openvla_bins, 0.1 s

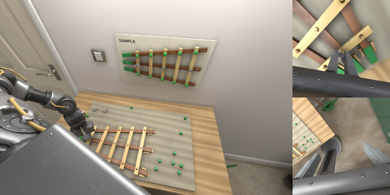R 519 119 221, 0 69 73, 84 39 -37, 110. L -344 238 781, 0 69 73, -91 30 -28, 15. Base. Head 33 47. Camera 782, 0 -69 -73

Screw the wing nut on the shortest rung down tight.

128 128 128 128 128 128 255 128 128 128 128 158 160 1 128 128 128 128 128
